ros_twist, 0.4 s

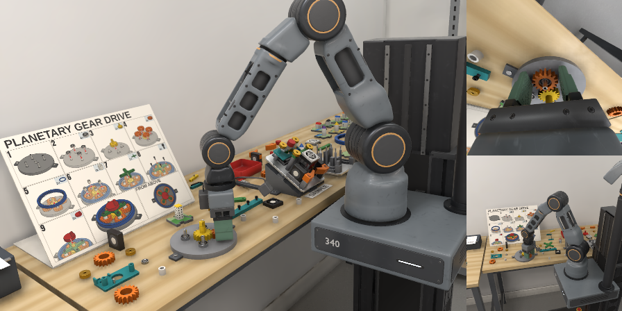R 322 -246 30, 0 0 -100, 74 67 0, 49. Base. Camera 1006 365 482, -74 -61 -29, -62 78 -7

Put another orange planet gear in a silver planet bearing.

twist: {linear: {x: 0.032, y: -0.024, z: 0.119}, angular: {x: 0.00, y: 0.00, z: 0.00}}
gripper: {position: 0.049}
cmd_vel: {linear: {x: 0.000, y: 0.000}, angular: {z: 0.000}}
